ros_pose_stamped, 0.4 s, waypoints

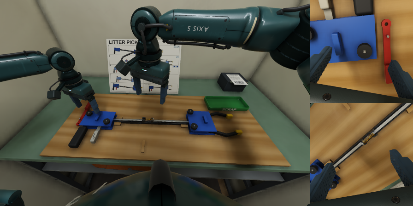R 423 33 186, 0 0 -100, 47 88 0, 88. L 451 310 87, -2 -1 -100, 33 94 -2, 90. Base. Head 2 43. Camera 113 4 441, 73 3 -68, 4 -100 0
right_pose: {position: {x: 0.4234, y: 0.0330, z: 0.1862}, orientation: {x: 0.245, y: 0.970, z: -0.002, w: 0.000}}
right_gripper: {position: 0.0877}
left_pose: {position: {x: 0.4507, y: 0.3105, z: 0.0875}, orientation: {x: -0.170, y: -0.985, z: 0.006, w: 0.008}}
left_gripper: {position: 0.0904}
base: {forward: 0.0000, left: 0.0000, turn_left: 0.000}
head: {pan: 0.041, tilt: 0.751}

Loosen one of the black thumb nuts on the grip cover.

right_pose: {position: {x: 0.4337, y: 0.0417, z: 0.1021}, orientation: {x: 0.628, y: 0.778, z: -0.002, w: -0.001}}
right_gripper: {position: 0.0347}
left_pose: {position: {x: 0.4503, y: 0.3103, z: 0.0880}, orientation: {x: -0.180, y: -0.984, z: 0.005, w: 0.007}}
left_gripper: {position: 0.0464}
base: {forward: -0.0001, left: 0.0000, turn_left: 0.000}
